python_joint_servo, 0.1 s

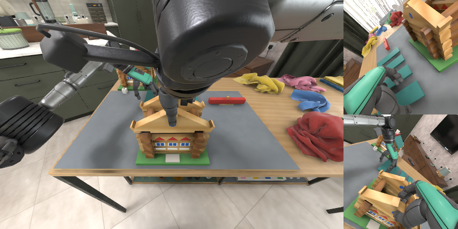R joints 130 30 -83 129 80 -98 98, 397 -1 190, 6 -1 -100, 100 0 6, 19, tips 15 30 124, 23 64 125, 7 64 125, -10 43 56, -22 42 51. L joints 92 22 -56 48 96 -90 -66, 656 120 66, 0 1 -100, 0 100 1, 57, tips 14 -11 124, 23 -83 126, 6 -83 125, -10 -40 66, -21 -39 60. Torso joints 154. Base. Head 0 29. Camera 198 0 377, 73 0 -68, 0 -100 0
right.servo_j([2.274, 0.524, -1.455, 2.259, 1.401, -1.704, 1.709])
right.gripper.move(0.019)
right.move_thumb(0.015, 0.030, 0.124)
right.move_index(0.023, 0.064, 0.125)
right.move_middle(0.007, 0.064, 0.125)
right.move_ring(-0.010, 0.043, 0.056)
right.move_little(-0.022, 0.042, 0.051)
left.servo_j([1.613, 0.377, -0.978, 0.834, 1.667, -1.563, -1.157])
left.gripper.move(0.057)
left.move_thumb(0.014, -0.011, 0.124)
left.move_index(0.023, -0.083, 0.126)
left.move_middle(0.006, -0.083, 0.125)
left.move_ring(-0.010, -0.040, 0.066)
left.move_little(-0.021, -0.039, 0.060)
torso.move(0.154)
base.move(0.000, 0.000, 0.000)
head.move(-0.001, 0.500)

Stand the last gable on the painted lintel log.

right.servo_j([2.273, 0.520, -1.470, 2.277, 1.372, -1.705, 1.726])
right.gripper.move(0.004)
right.move_thumb(0.016, 0.047, 0.119)
right.move_index(0.022, 0.054, 0.122)
right.move_middle(0.006, 0.056, 0.122)
right.move_little(-0.021, 0.042, 0.051)
left.servo_j([1.613, 0.376, -0.978, 0.833, 1.667, -1.563, -1.158])
left.move_thumb(0.015, -0.011, 0.124)
left.move_index(0.023, -0.082, 0.125)
left.move_ring(-0.010, -0.040, 0.065)
head.move(-0.004, 0.501)
